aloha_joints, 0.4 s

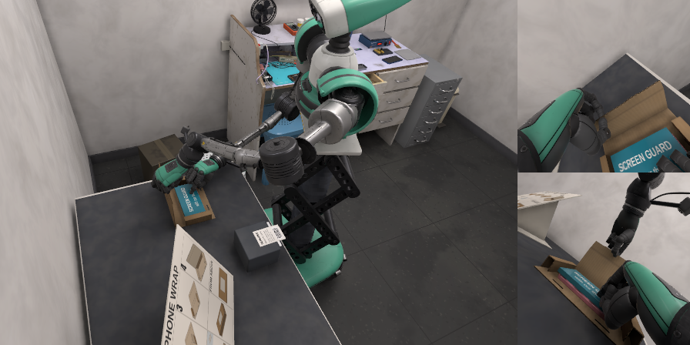R joints 14 0 -44 72 -45 9 53, 471 176 28, 49 56 -67, 44 50 75, 0, tips 21 44 80, 17 48 125, 6 43 75, -10 41 66, -22 38 59. L joints 91 54 -113 102 41 -60 92, 539 251 111, 3 -1 -100, -93 -37 -3, 0, tips 19 -43 103, 20 -57 106, 7 -45 63, -10 -42 57, -22 -42 51. Torso joints 347. Base. Camera 337 1066 995, -8 -72 -69, -100 3 9
[1.585, 0.937, -1.966, 1.784, 0.723, -1.047, 1.607, 0.00, 0.019, -0.043, 0.103, 0.020, -0.057, 0.106, 0.007, -0.045, 0.063, -0.010, -0.042, 0.057, -0.022, -0.042, 0.051, 0.238, 0.004, -0.760, 1.248, -0.787, 0.152, 0.919, 0.00, 0.021, 0.044, 0.080, 0.017, 0.048, 0.125, 0.006, 0.043, 0.075, -0.010, 0.041, 0.066, -0.022, 0.038, 0.059, 0.347, 0.000, 0.000, 0.000]

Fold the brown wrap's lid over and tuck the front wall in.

[1.579, 0.936, -1.970, 1.793, 0.698, -1.053, 1.625, 0.00, 0.021, -0.058, 0.093, 0.022, -0.041, 0.096, 0.007, -0.045, 0.063, -0.011, -0.042, 0.056, -0.021, -0.041, 0.051, 0.238, 0.001, -0.758, 1.230, -0.789, 0.154, 0.915, 0.00, 0.021, 0.044, 0.080, 0.020, 0.034, 0.119, 0.006, 0.043, 0.074, -0.010, 0.041, 0.066, -0.021, 0.039, 0.059, 0.346, 0.000, 0.000, 0.000]
